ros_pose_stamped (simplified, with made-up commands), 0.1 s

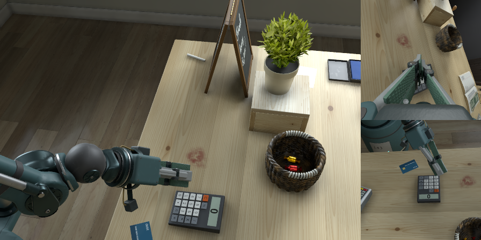R 459 350 99, 57 44 -69, 82 -26 51, 0. Camera 613 -169 952, -18 63 -76, 98 21 -6
pose: {position: {x: 0.4592, y: 0.3496, z: 0.0993}, orientation: {x: 0.691, y: 0.608, z: 0.390, w: 0.025}}
gripper: {position: 0.0000}

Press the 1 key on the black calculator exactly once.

pose: {position: {x: 0.4583, y: 0.3490, z: 0.0933}, orientation: {x: 0.691, y: 0.608, z: 0.390, w: 0.025}}
